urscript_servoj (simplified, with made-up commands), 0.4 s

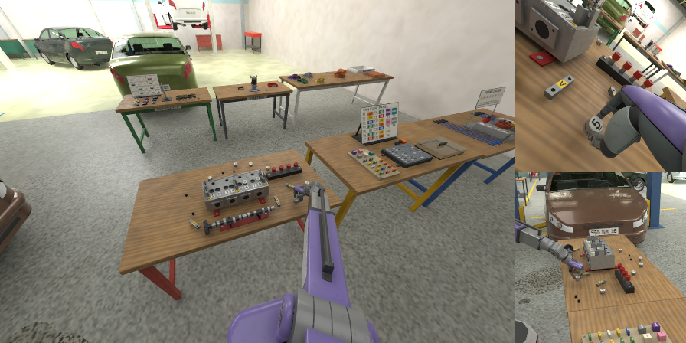R joints 31 74 120 31 -48 -51, 654 -263 51, 0 5 -100, 100 8 0, 8, tips 15 27 121, 16 66 123, 7 33 78, -8 29 70, -16 31 61. Torso joints 697. Base. Camera 38 149 905, 72 -18 -67, -25 -97 0
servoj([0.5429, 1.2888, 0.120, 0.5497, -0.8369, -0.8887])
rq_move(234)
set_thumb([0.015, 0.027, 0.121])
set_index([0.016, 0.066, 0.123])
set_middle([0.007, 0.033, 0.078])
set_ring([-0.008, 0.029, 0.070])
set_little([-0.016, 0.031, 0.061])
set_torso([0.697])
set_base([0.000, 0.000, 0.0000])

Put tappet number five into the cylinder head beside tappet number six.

servoj([0.4642, 1.4278, 0.099, 0.4548, -0.9228, -0.7146])
rq_move(255)
set_thumb([0.018, 0.056, 0.109])
set_index([0.021, 0.033, 0.111])
set_middle([0.007, 0.032, 0.073])
set_ring([-0.008, 0.028, 0.065])
set_little([-0.016, 0.030, 0.058])
